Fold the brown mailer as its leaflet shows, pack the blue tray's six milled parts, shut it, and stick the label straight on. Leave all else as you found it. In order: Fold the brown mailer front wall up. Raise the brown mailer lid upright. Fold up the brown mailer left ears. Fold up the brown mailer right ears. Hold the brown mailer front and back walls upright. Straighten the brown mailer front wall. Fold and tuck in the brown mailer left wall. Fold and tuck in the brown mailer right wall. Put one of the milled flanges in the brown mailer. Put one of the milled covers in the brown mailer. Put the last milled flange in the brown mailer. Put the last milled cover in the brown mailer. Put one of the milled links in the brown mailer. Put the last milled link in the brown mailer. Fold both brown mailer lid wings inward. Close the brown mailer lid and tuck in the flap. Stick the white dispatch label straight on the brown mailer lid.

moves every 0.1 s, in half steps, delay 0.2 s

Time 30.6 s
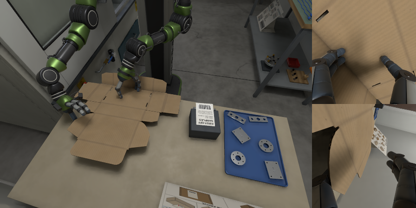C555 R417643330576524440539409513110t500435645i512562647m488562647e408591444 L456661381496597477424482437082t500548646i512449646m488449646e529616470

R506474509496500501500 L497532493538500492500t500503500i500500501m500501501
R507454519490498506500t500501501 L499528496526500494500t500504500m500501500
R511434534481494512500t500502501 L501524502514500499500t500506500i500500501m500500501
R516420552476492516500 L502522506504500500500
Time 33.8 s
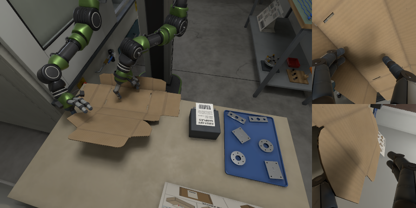C555 R419639330576524440540409514110t500435645i512562647m488562647e410594447 L455657380501600500424501435089t500553645i512447647m488447646e521613459

L537492490500494500500t500504500i500497500m500497500
L575484479500490500500t500508500i500493500m500493500
L603484472500486500500
L609486470500484500500
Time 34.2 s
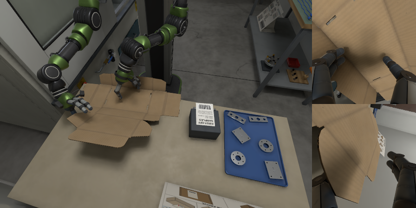C555 R419639330576524440540409514110t500435645i512562647m488562647e410594447 L459656379501600500425501433093t500556645i512446647m488446646e522613459

L609492470500484500500
Rt500501500 L608494468499484498500
L608498468499484498500
L609500470499484498500
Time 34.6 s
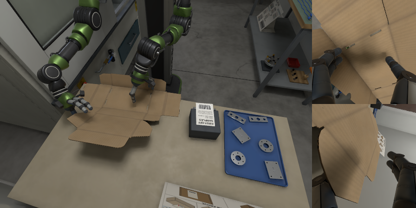C555 R419639330576524440540409514110t500435645i512562647m488562647e410594447 L480654372500600500433500426103t500561645i512441647m488441646e529615462

L609504470500484500500
L606510469500484500500
L599526472500484500500
L585542475499486498500
